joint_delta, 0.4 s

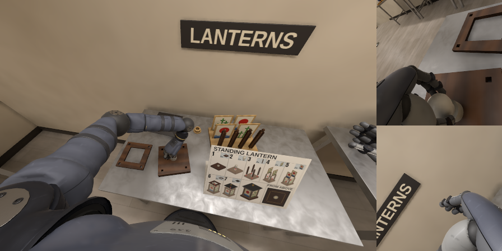R joints -12 21 56 134 81 -63 65, 410 -392 487, 66 75 -2, 75 -65 -8, 96, tips 15 -12 123, 21 106 124, 4 106 125, -13 107 122, -28 104 102. L joints 65 22 -102 73 85 -99 -161, 441 182 88, -1 0 -100, 80 -60 -1, 37, tips 19 -19 124, 24 -69 125, 6 -72 125, -10 -43 56, -22 -41 51. Torso joints 837. Base. Head 12 50. Camera 126 17 764, 62 13 -77, 21 -98 0

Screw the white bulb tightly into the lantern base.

L501497500501499498498504t500502500i499497500m500498500r500500500l501500500 B500500500 E499500
